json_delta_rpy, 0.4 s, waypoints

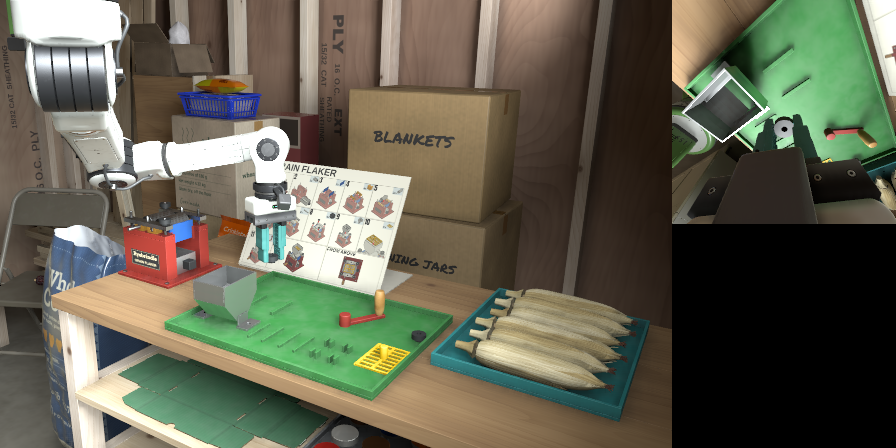R 705 -69 143, 0 0 -100, 91 -41 0, 26. Base. Camera -237 -798 544, 82 50 -27, 52 -85 2

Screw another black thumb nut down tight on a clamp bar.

{"arm": {"position": {"x": 56.6, "y": 138.7, "z": 25.1}, "rotation": {"roll": 0.1, "pitch": -0.3, "yaw": 9.7}, "grip": 0.01}}
